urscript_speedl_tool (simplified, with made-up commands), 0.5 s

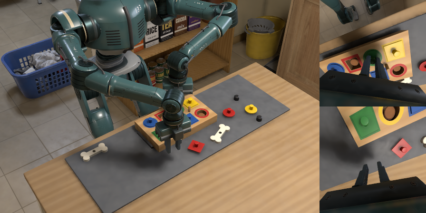R 29 998 951, 0 100 1, 90 0 43, 27. L 52 1009 1185, 0 100 0, 100 0 4, 15. Base. Camera 1073, -1 65 76, 100 2 0

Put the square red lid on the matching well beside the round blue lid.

right: speedl(in_tool([0.000, 0.000, 0.000, 0.00, 0.00, 0.00]), a=5)
right: rq_move(193)
left: speedl(in_tool([0.000, 0.001, -0.037, 0.00, 0.00, 0.00]), a=5)
left: rq_move(186)
set_base([0.000, 0.000, 0.000])
